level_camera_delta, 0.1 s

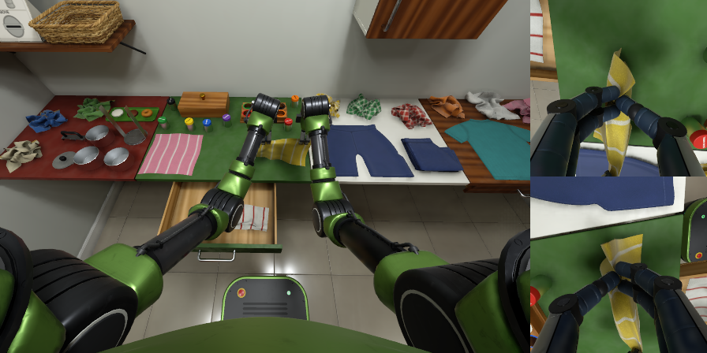R 164 641 593, 0 100 0, -9 0 -100, 0, tips 0 -7 146, 12 5 148, -12 5 147. L 4 641 595, 0 100 0, 1 0 100, 0, tips 0 6 145, 12 -7 145, -12 -4 144. Base. Head 0 57. Camera 1565, 0 84 54, 100 0 0

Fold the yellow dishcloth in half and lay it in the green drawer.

R500488493500500500500t500509496i500491496m500493497 L499488492500500500500t500496498i500507497m500503498 B500500500
